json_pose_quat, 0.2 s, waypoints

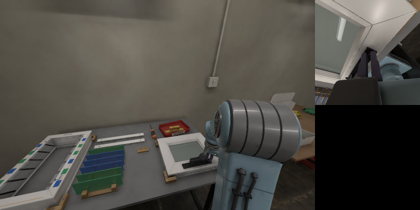R 372 -194 62, 1 -1 -100, -76 -65 0, 7. Camera 30 164 557, 90 -20 -40, -22 -98 0
{"arm": {"position": [0.372, -0.194, 0.062], "rotation": [0.002, 0.909, -0.416, 0.007], "gripper": 0.007}}

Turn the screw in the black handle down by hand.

{"arm": {"position": [0.373, -0.194, 0.061], "rotation": [-0.001, 0.793, -0.609, 0.005], "gripper": 0.000}}
